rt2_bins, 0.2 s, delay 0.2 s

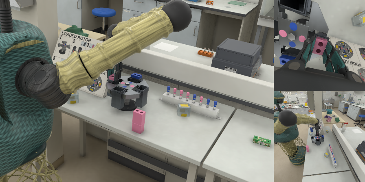R 595 -24 154, 0 1 -100, -21 98 1, 32. Base. Camera -518 -1110 881, 68 56 -46, 66 -74 7

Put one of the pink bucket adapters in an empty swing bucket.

0 128 128 128 128 129 128 159 128 128 128
